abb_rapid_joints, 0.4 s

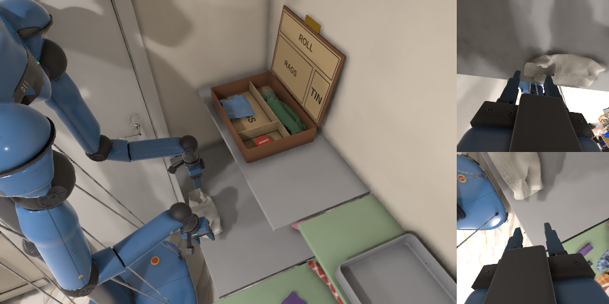R joints -21 -19 105 -6 -72 -57, 354 -132 112, 25 0 -97, 95 -19 25, 47. L joints -11 -3 89 2 -86 10, 403 146 94, -1 -4 -100, -1 -100 4, 50. Torso joints 840. Base. Camera 303 -669 1196, 20 63 -75, 93 -36 -5
T_ROB_R: MoveAbsJ [-21.2,-18.7,104.5,-5.7,-72.1,-56.9], vmax, fine, tool0;
T_ROB_R: g_MoveTo 46.8;
T_ROB_L: MoveAbsJ [-10.6,-3.2,88.6,2.4,-85.6,10.0], vmax, fine, tool0;
T_ROB_L: g_MoveTo 49.9;
Set_torso [839.9];
Set_base [0.0,0.0,0.0];

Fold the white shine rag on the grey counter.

T_ROB_R: MoveAbsJ [-21.1,-16.2,102.0,-4.4,-74.5,-44.7], vmax, fine, tool0;
Set_base [-0.1,0.0,0.0];
